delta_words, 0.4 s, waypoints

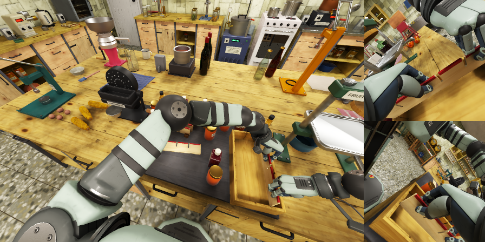R 314 503 121, -19 98 6, -96 -20 22, 0, tips 13 31 104, 21 43 106, 5 44 105, -8 36 47. L 345 504 244, 5 97 -23, -99 7 10, 0, tips 12 -32 104, 20 -43 106, 5 -45 106, -9 -37 47. Base. Head 18 48. Camera 631, 0 74 67, 100 0 0

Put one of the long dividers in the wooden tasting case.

R down 3 tipaway 0t501512496i497492497m500497498r500500500 L down 4 open 1t502487495i499503499m500505498r500500500 B500500500
